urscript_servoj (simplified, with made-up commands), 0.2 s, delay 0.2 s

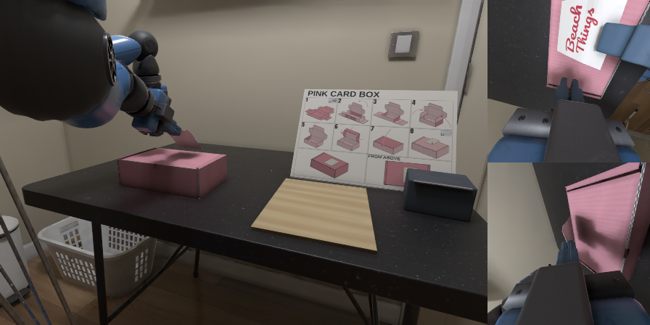R joints -38 -15 110 -41 -52 141, 475 -51 155, 85 1 -53, -53 -1 -85, 0. L joints -24 14 94 -3 -101 -66, 511 36 142, 14 0 -99, -99 -1 -14, 9. Torso joints 717. Base. Camera -117 -476 259, 90 35 -26, 36 -93 1
right: servoj([-0.6675, -0.2608, 1.9243, -0.7182, -0.9012, 2.4536])
right: rq_move(254)
left: servoj([-0.4227, 0.2514, 1.6387, -0.0589, -1.7667, -1.1514])
left: rq_move(231)
set_torso([0.717])
set_base([0.000, 0.000, 0.0000])

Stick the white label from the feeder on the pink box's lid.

right: servoj([-0.6691, -0.2599, 1.8725, -0.7455, -0.8648, 2.4978])
left: servoj([-0.4234, 0.2536, 1.6335, -0.0590, -1.7638, -1.1505])
left: rq_move(230)
set_base([0.000, 0.000, 0.0007])
